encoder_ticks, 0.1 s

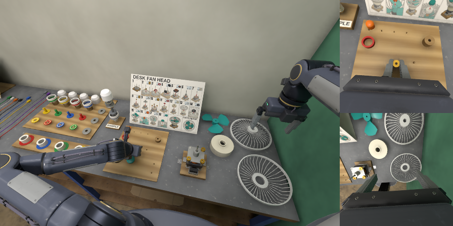R joints -18 17 -20 83 -14 80 1, 465 -280 284, 0 0 -100, -1 -100 0, 110. L joints 76 65 72 135 -129 60 69, 427 273 25, 57 -1 -82, -1 -100 0, 17. Torso joints 516. Base. Camera 52 17 712, 69 14 -71, 19 -98 0
1846,2245,1815,2994,1885,2960,2060,110,2913,2784,2867,3579,585,2731,2835,17,516,0,0,2048

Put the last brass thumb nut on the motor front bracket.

1846,2245,1815,2994,1885,2960,2060,110,2877,2747,2875,3543,704,2735,2794,0,516,0,0,2048
